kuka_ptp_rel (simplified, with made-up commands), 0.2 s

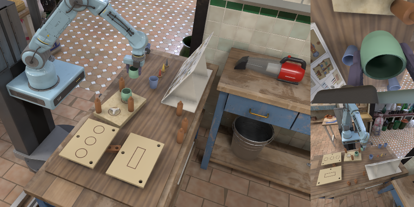R joints -18 35 2 100 -16 53 92, 550 179 167, 0 0 -100, -99 -10 0, 53. Torso joints 514. Base. Camera 1038 -907 1049, -25 69 -68, 93 37 4

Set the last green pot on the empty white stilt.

PTP_REL {A1 -0.12, A2 0.05, A3 -0.03, A4 -0.06, A5 -0.05, A6 0.04, A7 0.11}
GRIP(44.8)
SET_base({forward 0.0, left -57.0, turn_left 0.02})
